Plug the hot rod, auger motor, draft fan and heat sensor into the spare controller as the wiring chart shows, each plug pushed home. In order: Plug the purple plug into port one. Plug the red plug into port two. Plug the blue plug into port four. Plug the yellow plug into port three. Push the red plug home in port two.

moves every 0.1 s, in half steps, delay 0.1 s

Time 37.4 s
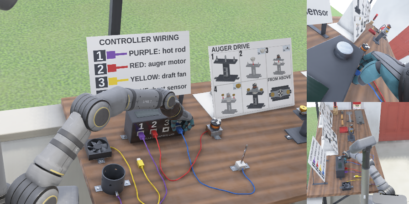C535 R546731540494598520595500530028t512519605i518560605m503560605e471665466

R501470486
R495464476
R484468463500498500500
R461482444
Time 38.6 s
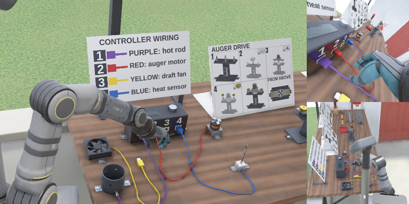C535 R519728505494598520595499532028t512519604i518560605m503560605e450640440

R453520445
R474512468
hold
hold
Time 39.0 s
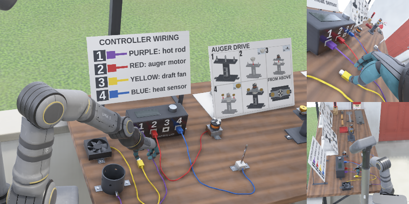C535 R513731498494598520595500532028t512519604i518560605m503560605e447638434

hold
R500502498
R500514502500498500500
R500528506
R500536508
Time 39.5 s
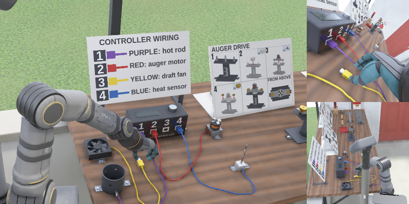C535 R512732498493598520595500532028t512519604i518560605m503560605e447639436

R500536506
R500532502
R500528500
R502518498
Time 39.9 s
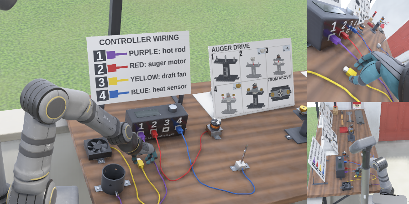C535 R512738499493598520595500532028t512519604i518560605m503560605e447640442

R502510498
hold
hold
hold
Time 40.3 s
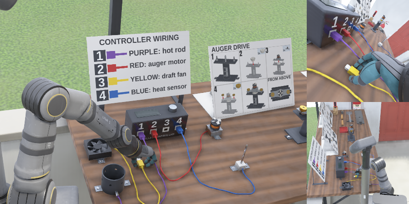C535 R512740499493598520595500532028t512519604i518560605m503560605e447641443

Rt500502500i500497500m501497500
Rt500504500i500495500m501495500
Rt500504500m500495500
Rt500504500i500495500m500495500
Rt500504500i500495500m500495500
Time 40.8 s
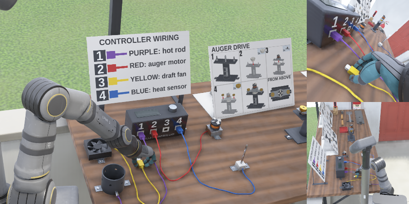C535 R512740499493598520595500532020t512523604i518555605m504555605e447641443

Ri500495500m500495500
Rt500499500i499495500m500495500
Rt500503499i499497499m500499499
Rt501510497i499494497m500498498
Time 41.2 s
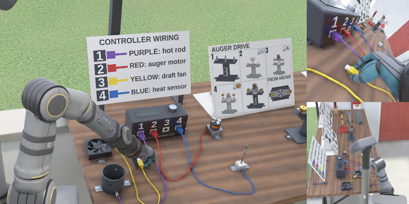C535 R512740499493598520595500532016t512523605i518552606m503551606e447641443

Rt502517495i500492496m500497498
R500496498i500491497m500496498
R500476498
R502454498
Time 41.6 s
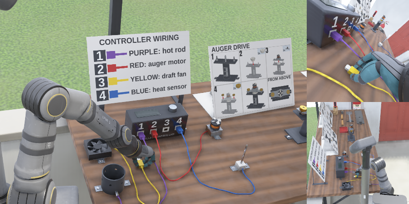C535 R512740499493598520595500532013t513525604i518551605m503551605e447641442

R504434500m500495498
R510426505
R521438517
R538456534500498500500
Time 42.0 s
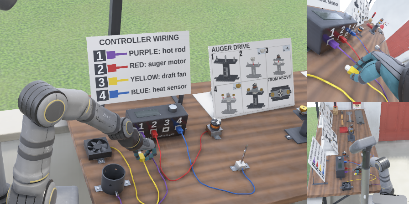C535 R513729500493598520595500532013t513525604i518551605m503551605e447638434

R561478556
R580490573
R593498582
R595500584502498500500
